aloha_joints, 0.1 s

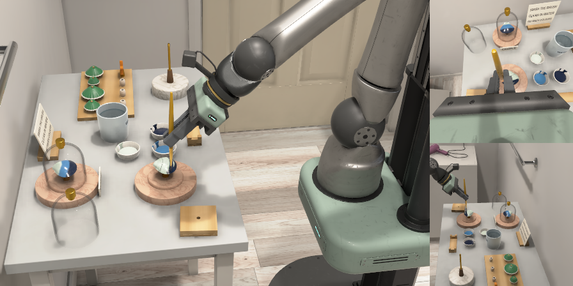R joints 3 -14 21 134 -31 20 48, 458 97 136, 70 -3 -72, -4 -100 0, 8. Torso joints 320. Camera 514 1023 777, -12 -81 -58, -99 14 1
[0.044, -0.237, 0.361, 2.333, -0.546, 0.352, 0.830, 0.08, 0.320]

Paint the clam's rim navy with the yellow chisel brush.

[0.069, -0.221, 0.400, 2.329, -0.581, 0.345, 0.877, 0.00, 0.320]
